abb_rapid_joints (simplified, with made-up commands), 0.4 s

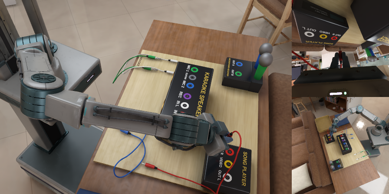R joints 42 67 70 71 -27 41 -39, 784 29 156, 46 59 -66, -72 68 12, 11. Torso joints 499. Base. Camera 769 -446 845, -31 55 -77, 87 49 0
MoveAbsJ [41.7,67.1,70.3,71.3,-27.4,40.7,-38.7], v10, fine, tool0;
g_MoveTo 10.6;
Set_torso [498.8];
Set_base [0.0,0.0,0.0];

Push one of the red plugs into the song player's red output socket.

MoveAbsJ [38.9,73.4,71.4,66.5,-30.5,40.8,-50.3], v150, fine, tool0;
g_MoveTo 0.2;
